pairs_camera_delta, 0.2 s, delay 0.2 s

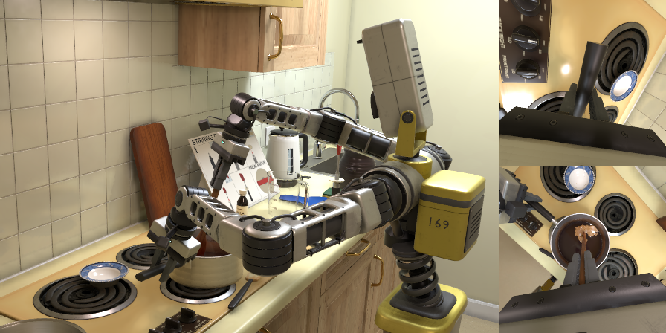R -85 43 1499, -36 92 17, -45 -33 83, 9. L -209 243 1351, -41 82 41, -77 -55 33, 23. Base. Camera 673, 4 -97 -25

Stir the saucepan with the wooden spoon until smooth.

R: position x=-2 y=-24 z=-17 rotation rx=-0.3 ry=+0.2 rz=-0.6 grip=-9 | L: position x=-1 y=+1 z=+1 rotation rx=-0.1 ry=+0.3 rz=+0.0 grip=-6 | base forward=+0 left=+0 turn_left=+0.0
